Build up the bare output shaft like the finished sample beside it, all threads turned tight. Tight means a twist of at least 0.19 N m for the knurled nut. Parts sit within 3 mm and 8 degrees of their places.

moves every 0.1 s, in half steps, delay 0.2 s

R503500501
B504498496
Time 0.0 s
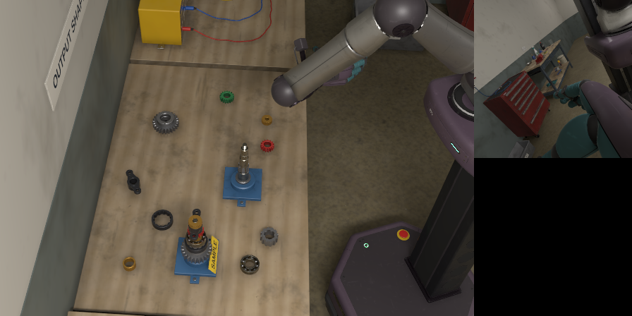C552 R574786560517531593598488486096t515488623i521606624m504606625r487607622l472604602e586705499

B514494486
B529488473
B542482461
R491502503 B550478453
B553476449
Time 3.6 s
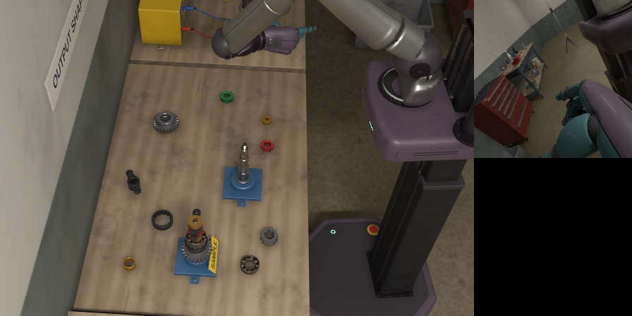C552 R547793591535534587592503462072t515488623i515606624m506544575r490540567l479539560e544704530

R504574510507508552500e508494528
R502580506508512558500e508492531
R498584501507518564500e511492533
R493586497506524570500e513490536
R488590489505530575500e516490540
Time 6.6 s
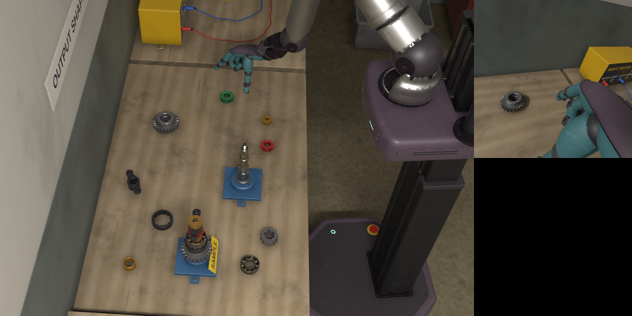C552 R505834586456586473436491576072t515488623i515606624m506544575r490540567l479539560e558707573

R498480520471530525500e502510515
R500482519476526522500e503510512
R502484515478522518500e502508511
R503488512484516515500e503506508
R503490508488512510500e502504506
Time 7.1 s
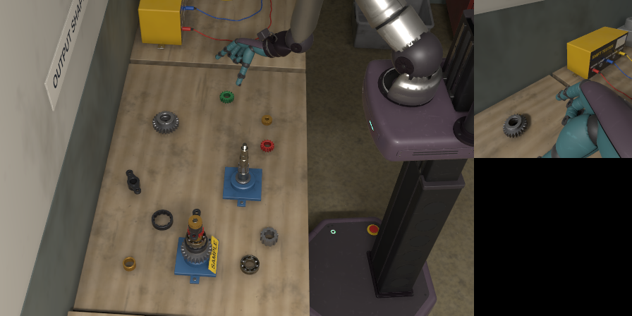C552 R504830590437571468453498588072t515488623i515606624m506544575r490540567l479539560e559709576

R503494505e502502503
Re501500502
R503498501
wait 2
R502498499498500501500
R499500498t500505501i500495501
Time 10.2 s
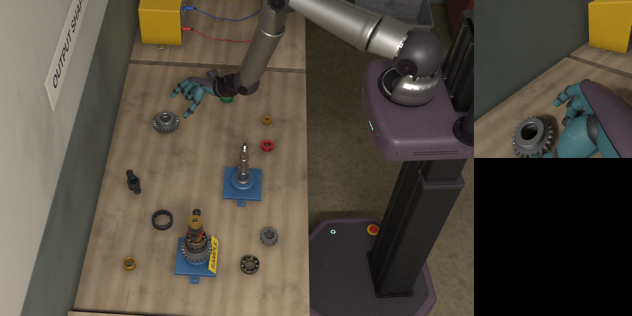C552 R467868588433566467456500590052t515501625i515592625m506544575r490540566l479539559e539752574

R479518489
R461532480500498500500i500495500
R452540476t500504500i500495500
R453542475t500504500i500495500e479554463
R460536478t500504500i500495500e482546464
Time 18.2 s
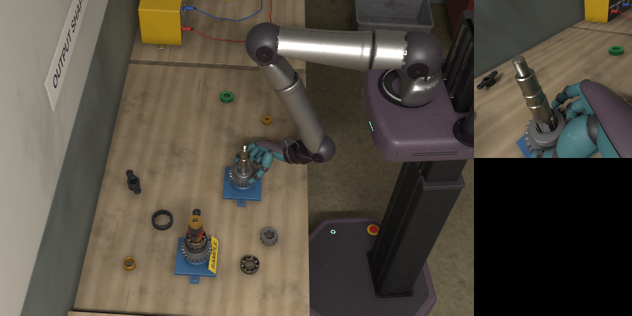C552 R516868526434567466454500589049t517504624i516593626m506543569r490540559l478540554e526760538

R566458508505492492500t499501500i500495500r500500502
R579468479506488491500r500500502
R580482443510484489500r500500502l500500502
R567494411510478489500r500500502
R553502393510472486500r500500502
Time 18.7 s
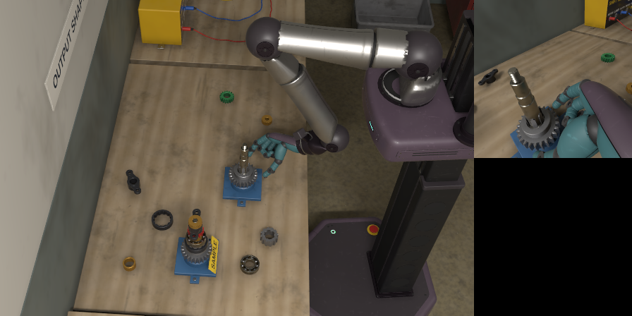C552 R529861524440572464448499585046t515505624i515588626m506543574r490540564l479538558e525758536

R538506384509466487500r500500502l500501501
R527512381509464487500
R517522385508464490500
R511532394506468491500
R509536416505476492500
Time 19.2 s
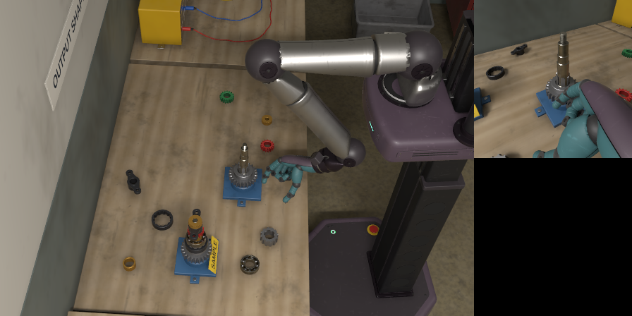C552 R537863500456579458430499571046t515505624i515588626m506543574r490540566l478539560e525760519

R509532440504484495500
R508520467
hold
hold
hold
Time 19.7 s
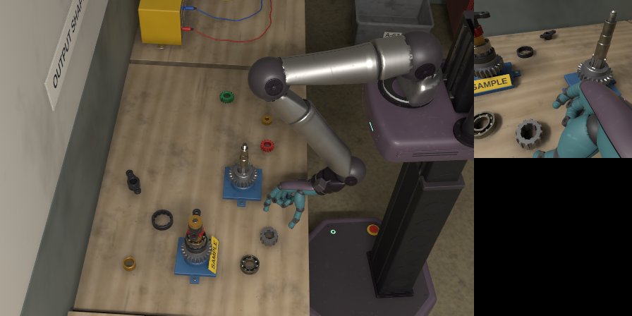C552 R538869487464582456422499563046t515505624i515588626m506543574r490540566l478539560e526763510

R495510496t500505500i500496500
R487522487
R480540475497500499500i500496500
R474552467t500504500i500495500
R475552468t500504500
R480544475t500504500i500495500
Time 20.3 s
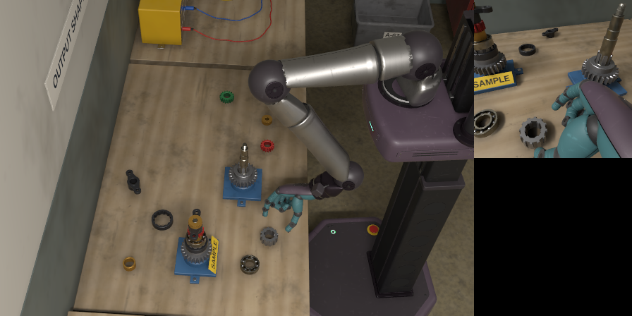C552 R536874484464582455422500563039t515510624i515584626m506543574r490540566l478539560e527766509

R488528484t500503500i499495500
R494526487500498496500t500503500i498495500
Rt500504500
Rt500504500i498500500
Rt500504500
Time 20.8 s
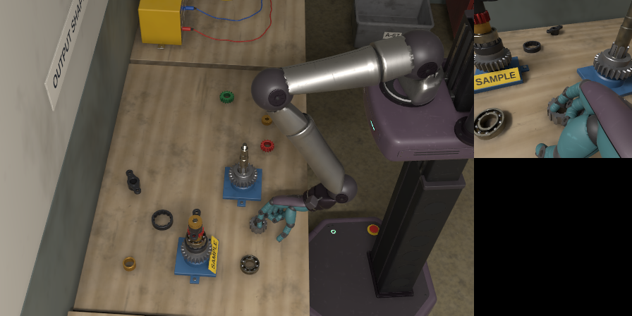C552 R532879481461581456423497563032t515515624i517580625m506543574r490540566l478539560e528769507

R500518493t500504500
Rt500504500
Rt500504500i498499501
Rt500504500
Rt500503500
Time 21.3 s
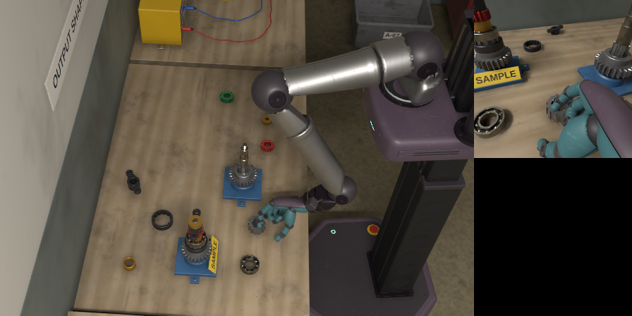C552 R533879481461581456423497563025t515522624i517581624m506543574r490540566l478539560e528769507

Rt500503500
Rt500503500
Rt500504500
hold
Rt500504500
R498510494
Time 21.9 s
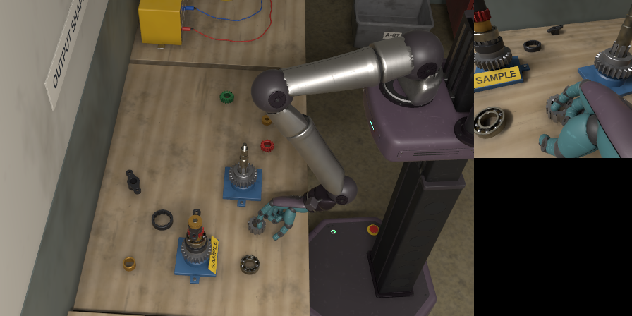C552 R533879481461581456423497563019t515528624i517581624m506543574r490540566l478539560e528770507

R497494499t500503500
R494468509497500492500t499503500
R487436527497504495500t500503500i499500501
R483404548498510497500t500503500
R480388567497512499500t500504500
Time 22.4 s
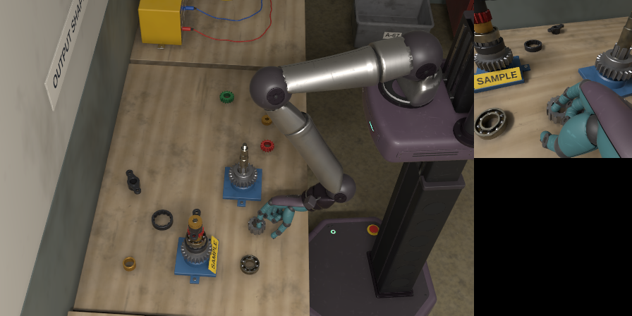C552 R531875482463582456423500564014t515533624i515581625m506543574r490540566l478539560e527764509

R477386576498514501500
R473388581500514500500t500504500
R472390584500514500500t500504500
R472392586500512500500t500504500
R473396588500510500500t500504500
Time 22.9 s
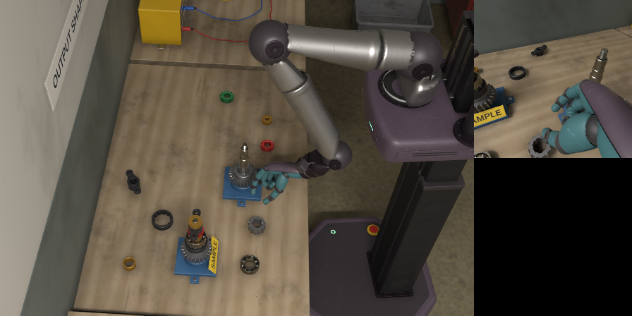C552 R526852497460582459429501571009t515538625i515581626m506543574r490540566l478539560e527738524

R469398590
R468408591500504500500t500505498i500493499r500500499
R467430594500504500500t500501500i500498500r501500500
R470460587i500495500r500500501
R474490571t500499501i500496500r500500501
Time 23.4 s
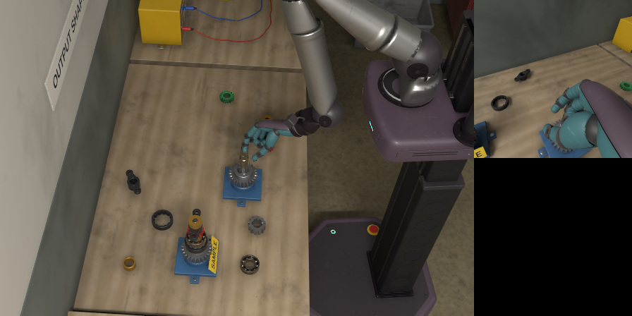C552 R519832516458582461433501574001t515544624i515577625m506543574r490540566l478539560e541710540

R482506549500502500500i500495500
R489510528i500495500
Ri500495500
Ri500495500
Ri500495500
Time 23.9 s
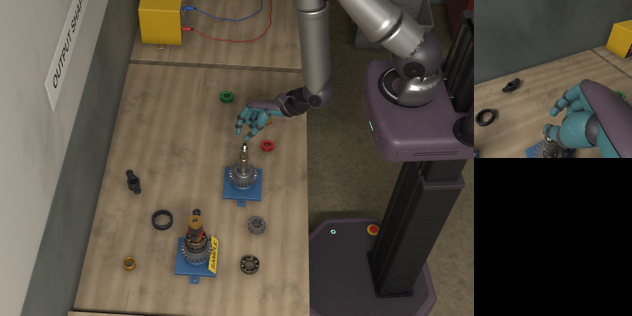C552 R515831526457582461434501575000t515543625i515571625m506543574r490540567l478539560e545707547

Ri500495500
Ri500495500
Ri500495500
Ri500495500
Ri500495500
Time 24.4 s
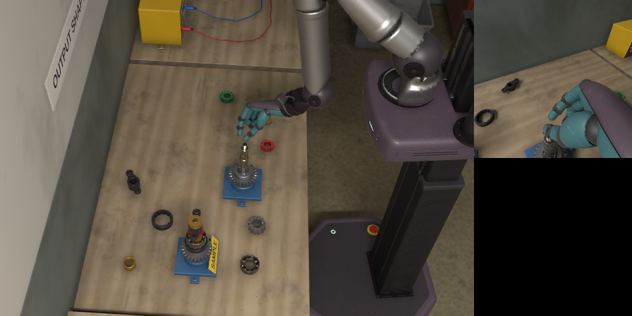C552 R515831526457582462434501575000t515543625i515563626m506543574r490540567l478539560e545707547

Rt500495500i500498500
R504504488t500478500i500512500
R506510472499502503500t500468500i500524500
R503514441498502504500t500470500i500525500
R499516416497504507500t500482499
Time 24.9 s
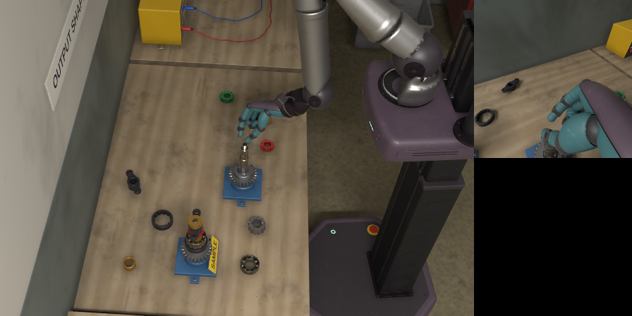C552 R515832524457582462434501575019t515524625i516572626m506543574r490540567l478539560e544708546

R508532400495506508500
R523552401494508509500
R539576412492510510500
R550590426494512509500
R561598443494512509500
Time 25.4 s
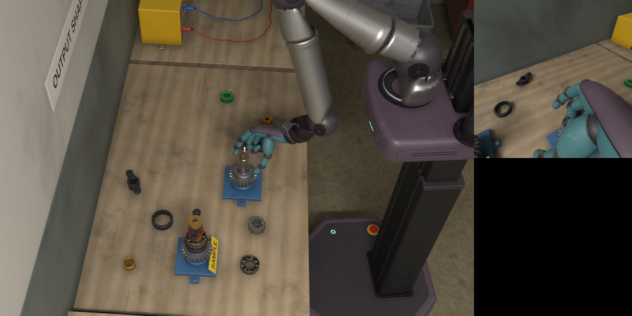C552 R518842504450577461438500579044t515506624i516588626m506543574r490540567l478539560e532724532

R568602457495514508500
R569604471497514507500
R565604480498512504500
R552590489499510503500
R537572491498506501500
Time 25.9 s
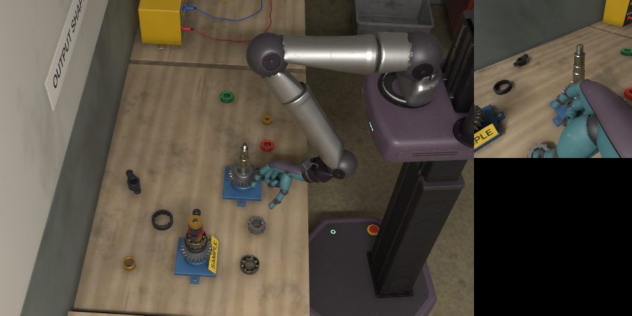C552 R531863496443574464446499584044t515506624i516588626m506543574r490540567l478539560e525759517

R519544493498504501500
R510522496
hold
hold
hold
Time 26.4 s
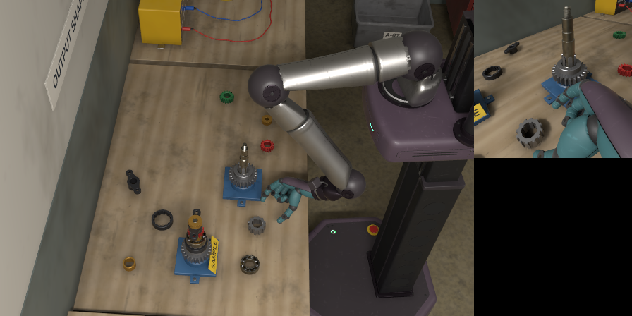C552 R534871494442573465448500586044t515506624i516588626m506543574r490540567l478539560e527772513

R492508495t500505500i500498500
R481518488t500507500i500496500
R465534482
R456544476t500504500i500496500
R457546477t500503500i500496500
R466538479t500503500i500496500
